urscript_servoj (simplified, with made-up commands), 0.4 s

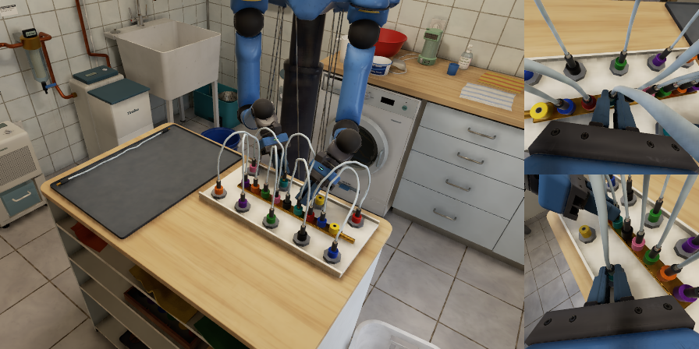R joints -21 5 122 13 -83 166, 525 8 72, 56 45 -70, 63 -78 0, 13. L joints -2 22 98 28 -86 144, 653 86 73, 50 -49 -71, -71 -71 -1, 13. Torso joints 627. Base. Camera 1554 90 820, -79 -12 -60, -18 98 5
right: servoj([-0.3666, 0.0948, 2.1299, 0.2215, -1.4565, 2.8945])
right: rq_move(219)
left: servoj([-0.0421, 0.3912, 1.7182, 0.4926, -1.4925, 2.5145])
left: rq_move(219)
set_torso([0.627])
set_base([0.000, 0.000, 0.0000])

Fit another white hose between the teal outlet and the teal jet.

right: servoj([-0.3624, 0.0935, 2.1123, 0.2261, -1.4547, 2.8908])
right: rq_move(178)
left: servoj([-0.0470, 0.3962, 1.6927, 0.4836, -1.4898, 2.5124])
left: rq_move(178)
set_torso([0.626])
set_base([0.000, 0.000, -0.0002])
